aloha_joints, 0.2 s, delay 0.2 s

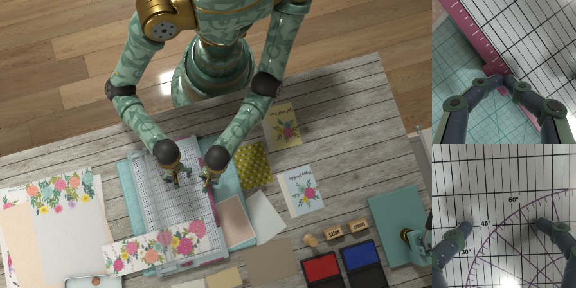R joints 21 40 -13 113 36 -92 114, 419 -252 787, 39 -1 -92, 0 -100 1, 46, tips 0 -29 96, 0 28 96. L joints 53 -19 -47 62 18 -84 102, 453 -171 789, 29 -24 -93, -65 -76 0, 0, tips 0 4 97, 0 -5 97. Torso joints 302. Camera 460 -160 1807, -11 4 -99, 28 96 1
[0.921, -0.329, -0.821, 1.083, 0.316, -1.466, 1.778, 0.00, 0.000, 0.004, 0.097, 0.000, -0.005, 0.097, 0.370, 0.696, -0.223, 1.971, 0.621, -1.608, 1.987, 0.56, 0.000, -0.029, 0.096, 0.000, 0.028, 0.096, 0.302]

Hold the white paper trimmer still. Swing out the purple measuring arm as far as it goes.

[0.912, -0.278, -0.840, 1.126, 0.347, -1.468, 1.787, 0.00, 0.000, -0.027, 0.063, 0.000, 0.032, 0.045, 0.372, 0.690, -0.230, 1.949, 0.619, -1.596, 1.979, 0.56, 0.000, -0.028, 0.097, 0.000, 0.028, 0.097, 0.301]
